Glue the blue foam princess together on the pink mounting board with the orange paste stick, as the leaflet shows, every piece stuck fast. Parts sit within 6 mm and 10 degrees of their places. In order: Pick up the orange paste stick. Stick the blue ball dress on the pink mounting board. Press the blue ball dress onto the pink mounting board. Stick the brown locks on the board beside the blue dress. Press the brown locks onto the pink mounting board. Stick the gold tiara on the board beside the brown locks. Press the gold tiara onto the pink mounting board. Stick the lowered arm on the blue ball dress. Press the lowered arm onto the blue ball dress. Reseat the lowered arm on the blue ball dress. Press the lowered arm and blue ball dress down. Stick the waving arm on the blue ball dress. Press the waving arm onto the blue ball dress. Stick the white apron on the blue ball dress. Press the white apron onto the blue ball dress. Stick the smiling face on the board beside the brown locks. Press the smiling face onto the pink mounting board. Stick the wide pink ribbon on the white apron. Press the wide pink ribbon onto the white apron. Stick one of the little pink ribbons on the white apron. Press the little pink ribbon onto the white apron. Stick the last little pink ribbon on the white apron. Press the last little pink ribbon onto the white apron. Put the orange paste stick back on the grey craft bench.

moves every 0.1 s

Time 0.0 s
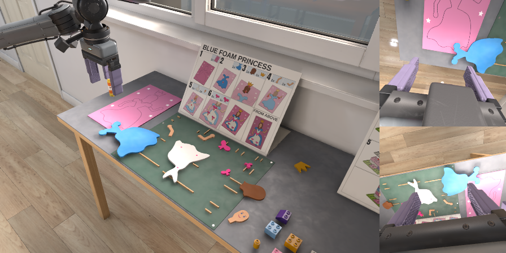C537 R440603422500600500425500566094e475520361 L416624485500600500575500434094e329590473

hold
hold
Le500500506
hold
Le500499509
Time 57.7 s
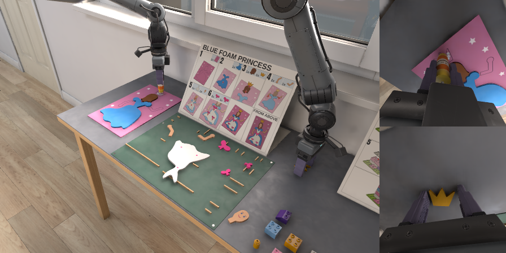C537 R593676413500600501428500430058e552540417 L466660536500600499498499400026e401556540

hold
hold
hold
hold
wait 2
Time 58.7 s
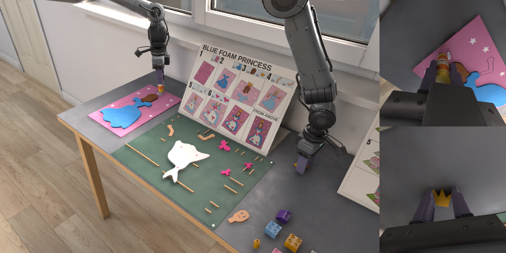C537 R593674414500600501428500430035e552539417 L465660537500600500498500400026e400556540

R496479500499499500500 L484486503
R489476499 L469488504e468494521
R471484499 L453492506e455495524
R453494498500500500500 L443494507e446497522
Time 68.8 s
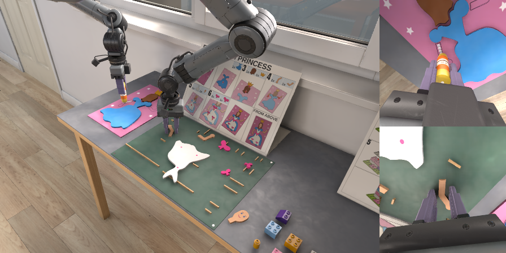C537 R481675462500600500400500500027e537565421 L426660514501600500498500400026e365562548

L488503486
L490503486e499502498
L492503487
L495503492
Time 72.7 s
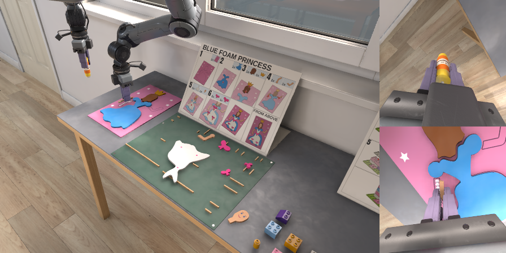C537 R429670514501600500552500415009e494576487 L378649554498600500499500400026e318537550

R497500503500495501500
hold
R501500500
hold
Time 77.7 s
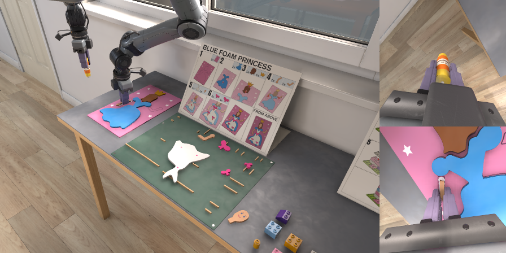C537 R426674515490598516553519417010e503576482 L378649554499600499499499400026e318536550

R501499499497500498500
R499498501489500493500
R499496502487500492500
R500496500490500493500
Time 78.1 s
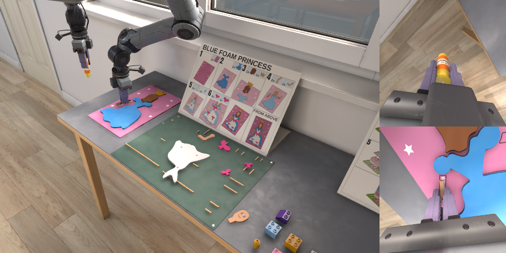C537 R426673515496600505554506416009e496577485 L378649554498600499499499400026e318537550

R501498499495500496500
hold
hold
hold
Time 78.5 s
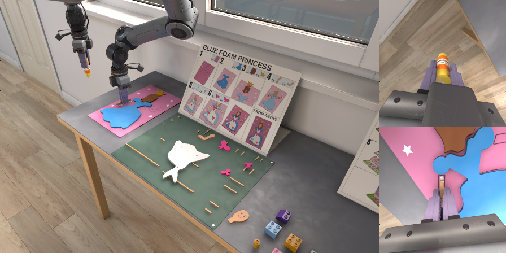C537 R427672515500600501554501416008e492577486 L378649554499600499499499400026e318536550

hold
hold
R500500501
hold
R500500501
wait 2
R502501500499497500500
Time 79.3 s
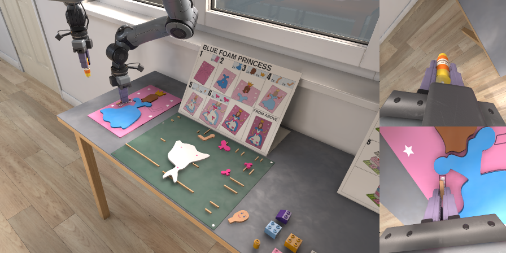C537 R427672515500600500554500416008e492577486 L378649554499600499499499400026e318536550

R504503500499495500500
R503505500
R502506500500499500516
hold
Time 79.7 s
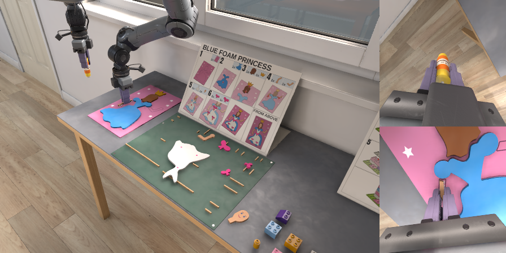C537 R428674515500600500558500418008e492576486 L378649554499600499499499400026e318536550

hold
hold
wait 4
R500499500
R500495499
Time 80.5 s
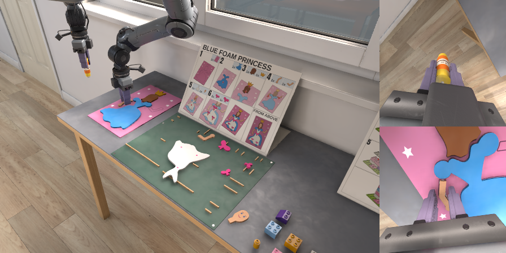C537 R428674515500600500558500418024e492577486 L378649554499600499499499400026e318536550

R501491498
R503493492
R505499488
R504504490
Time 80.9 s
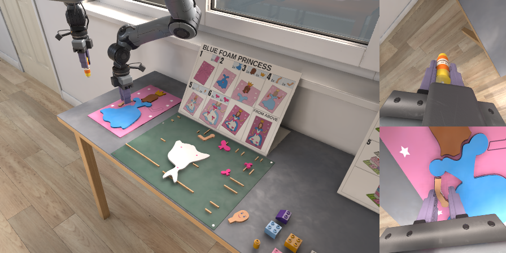C537 R429672512500600500558500418024e495577485 L378649554499600499499499400026e318536550

R502507496
hold
hold
hold
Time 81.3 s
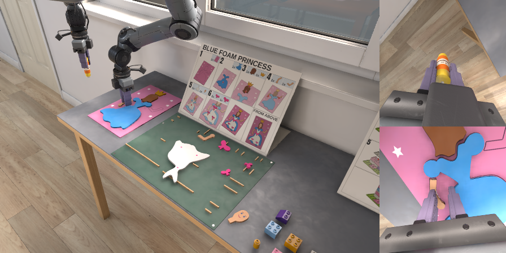C537 R430673511500600500558500418024e495577484 L378649554499600499499499400026e318536550

R499494500 L507500496
R501486499500500500513e505496504 L516501491
R512481494 L530502484
R524481486500501500500 L542502478500501499500
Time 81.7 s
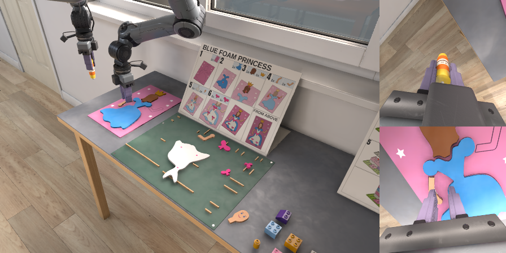C537 R432667509500600500558500418028e499576485 L387649549499600500499500400026e323539552

R538488476 L549503472e541516511
R547495470 L551504470
R552497467499501500500 L553503470
R553497466 L553503470
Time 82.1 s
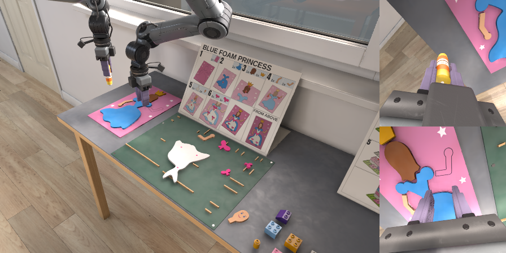C537 R453664496500600500556500417037e518573474 L410651536499600499498499400026e343548555

R552498466500501500500 L552503470
R552498466500501500500 L552503470e556515494
R552498466500501500500 L553503471e557513491
R553498467500501500500 L553503471e555513486
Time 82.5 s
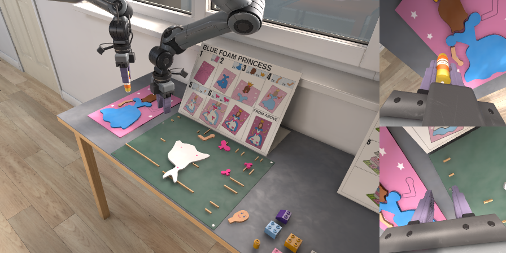C537 R473663483500600500555500417037e538563456 L430652525499600499498499400026e368555553

R552497467500501500500 L552502470e553511481
R551497467500501500500 L552502470501500499500e552508478
R552498466500501500500 L552503470e552506474
R552498467500501500500 L550504471
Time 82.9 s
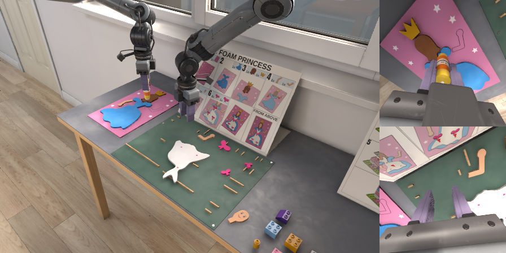C537 R499662466500600499554499416037e551547437 L456654510500600500498500400026e391559543

R550497468500501500500 L543505476
R545497472 L532509482
R532498479500501500500 L517513491
R520499487 L506514497
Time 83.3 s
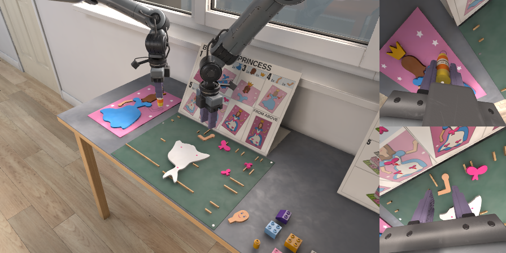C537 R516660455500600499552499415037e555534423 L468658503500600500498500400026e405561532

R509500495 L500509501
hold
hold
hold
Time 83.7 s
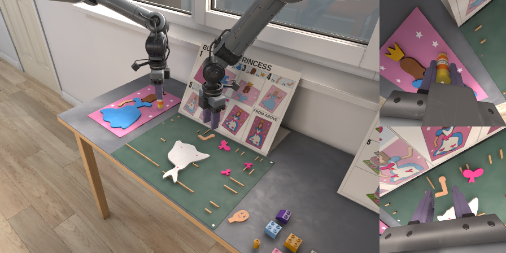C537 R518660454500600499552499415037e555532422 L468660503500600500498500400026e405562531

R500501500500505500526 L500502499
R499502499500512500500 L500504499
R499503499500521500500 L497503497
R499505498500530500500 L493503495
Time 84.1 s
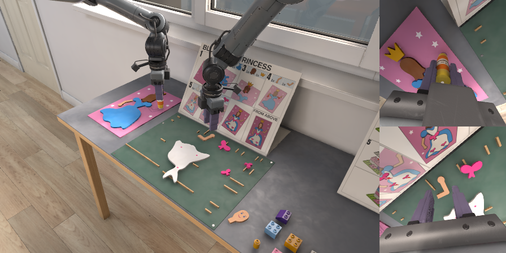C537 R518662454500600499531499405045e555533422 L467660503501600501498501400026e405562530

R499505498500536500500 L488503493
R498505498500539500500 L486503493
R498506499500540500500 L485503493
R498506498500540500500e500503503 L486503494
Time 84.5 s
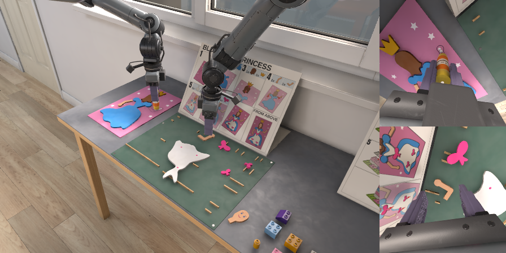C537 R517664454500600499472499404063e554535421 L463660500501600500498500400026e402563532

R498506498500541500500 L486503497
R499506499500540500500 L487503500
R498509497499533499500 L488503505
R499512497498525497500 L489503509
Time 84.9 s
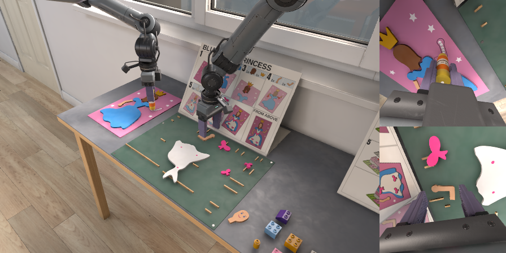C537 R517668453501600498426500432063e554537422 L459660500501600500498500400026e398564534

R500515498497514496500 L490503512
R501515499497504497500 L492503511
R500513499 L495503507
R500510499499500499500 L497503503
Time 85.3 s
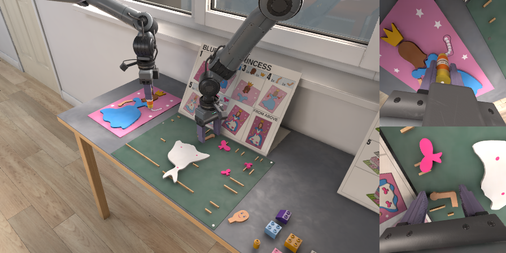C537 R517674452504600495421500438063e552543425 L457660503501600499498499400026e395564536

R500505499
hold
hold
R500500501500500500474
hold
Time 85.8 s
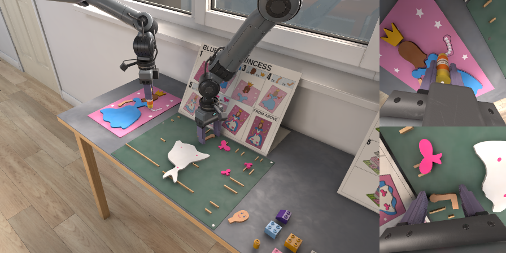C537 R517674452505600495421500439063e552544426 L456660503501600499498499400026e395564537

hold
R499500500
hold
hold
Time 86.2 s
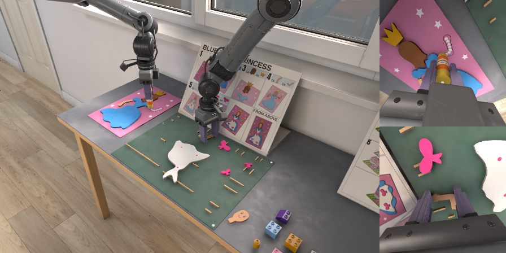C537 R517674452505600495421501439044e552544426 L456660503501600499498499400026e395564537

R499497500 L497499501e501496503
R499491500501500501500 L497491502
R498484503502500502500 L491485506
R495479507504499504500 L478486513
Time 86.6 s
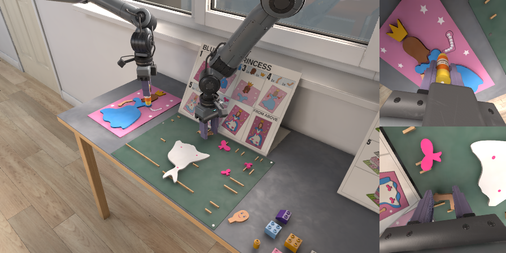C537 R517670452503600496421500439039e553541424 L454657504500600500498500400026e394562539

R484483515505500504500 L463490522
R471493525503502502500 L451493529
R460501535501503501500 L445494532
R455503541500503500500e488534535 L444494532e445484522
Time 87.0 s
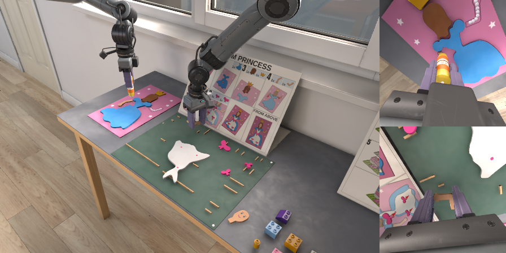C537 R503667465499600501419500441038e552544427 L432653518500600500498500400026e374559549

R455504541499503500500e484536540 L446494531
R455504541500503500500e479536540 L447495531
R454504540500503500500e474535540 L447495530
R454504540500503500500e469533541 L449494528
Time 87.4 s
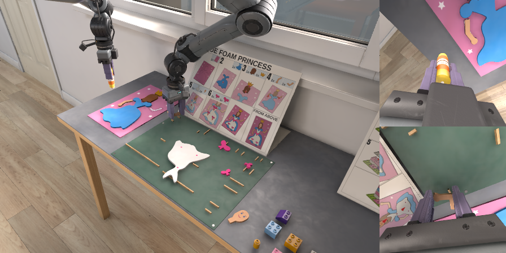C537 R485668480499600500417500444038e543560445 L411650530500600500498500400026e349550555

R456504540500503500500e466530540 L459495524
R458504538500503500500e465526537 L472497517
R466503530500503500500 L485499509
R477502520 L495500502500500501500
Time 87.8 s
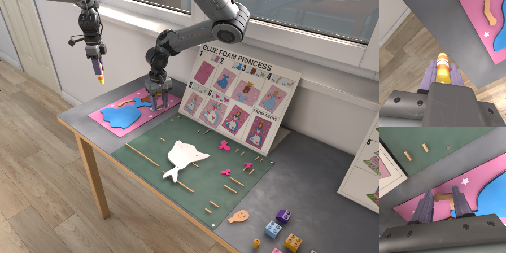C537 R466670498499600501415500448038e529571460 L397649538500600500498500400026e335544555

R488501510
hold
R500500501 L500500500
hold
hold
